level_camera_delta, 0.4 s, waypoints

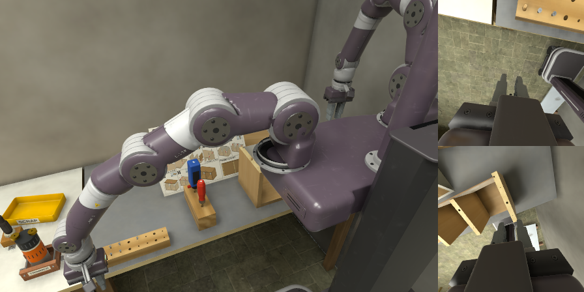R 450 536 965, 0 100 -1, 99 0 17, 26. L -352 749 403, 0 100 0, 93 0 37, 20. Base. Camera 1659, -1 57 82, 100 2 0

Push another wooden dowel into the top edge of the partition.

R500500500500500500500 L501507496499499500500 B500500500
